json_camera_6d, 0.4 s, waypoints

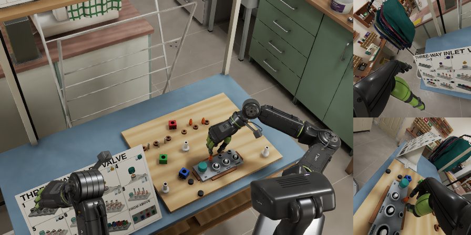R 152 131 1520, -17 71 69, -92 14 -37, 9, tips 15 30 124, 15 64 126, 6 44 74, -10 40 65, -21 39 59. L -290 236 1018, -3 68 73, 91 33 -26, 96, tips 15 12 123, 21 -106 124, 4 -106 125, -13 -107 122, -28 -104 102. Base. Camera 1287, 3 -68 -73
{"right": {"position": [0.152, 0.131, 1.520], "rotation": [0.357, 0.691, -0.628, -0.919, 0.141, -0.367], "gripper": 0.009, "thumb": [0.015, 0.030, 0.124], "index": [0.015, 0.064, 0.126], "middle": [0.006, 0.044, 0.074], "ring": [-0.010, 0.040, 0.065], "little": [-0.021, 0.039, 0.059]}, "left": {"position": [-0.290, 0.236, 1.018], "rotation": [0.419, -0.654, 0.630, 0.907, 0.327, -0.264], "gripper": 0.096, "thumb": [0.015, 0.012, 0.123], "index": [0.021, -0.106, 0.124], "middle": [0.004, -0.106, 0.125], "ring": [-0.013, -0.107, 0.122], "little": [-0.028, -0.104, 0.102]}, "base": [0.000, 0.000, 0.000]}

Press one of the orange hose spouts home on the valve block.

{"right": {"position": [0.152, 0.135, 1.525], "rotation": [0.357, 0.690, -0.629, -0.919, 0.141, -0.367], "gripper": 0.009, "thumb": [0.015, 0.029, 0.124], "index": [0.015, 0.064, 0.126], "middle": [0.006, 0.044, 0.074], "ring": [-0.010, 0.040, 0.065], "little": [-0.021, 0.039, 0.059]}, "left": {"position": [-0.291, 0.237, 1.019], "rotation": [0.419, -0.655, 0.629, 0.907, 0.328, -0.264], "gripper": 0.096, "thumb": [0.015, 0.012, 0.123], "index": [0.021, -0.106, 0.124], "middle": [0.004, -0.106, 0.125], "ring": [-0.013, -0.107, 0.122], "little": [-0.028, -0.104, 0.102]}, "base": [0.000, 0.000, 0.001]}
